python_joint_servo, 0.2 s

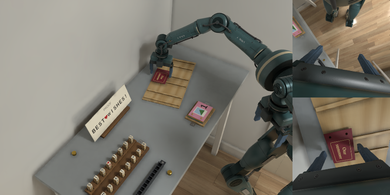R joints -50 120 -1 61 -39 58 97, 403 -639 36, 0 0 -100, -80 60 0, 95. L joints 125 26 -81 114 -51 98 -87, 283 53 320, 0 0 -100, 0 100 0, 110. Torso joints 352. Base. Camera 880 534 1155, -22 -66 -72, -95 32 0
right.servo_j([-0.879, 2.096, -0.019, 1.069, -0.684, 1.013, 1.693])
right.gripper.move(0.095)
left.servo_j([2.184, 0.460, -1.417, 1.988, -0.890, 1.707, -1.521])
left.gripper.move(0.110)
torso.move(0.352)
base.move(0.000, 0.000, 0.000)

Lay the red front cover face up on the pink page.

right.servo_j([-0.880, 2.098, -0.019, 1.070, -0.684, 1.015, 1.693])
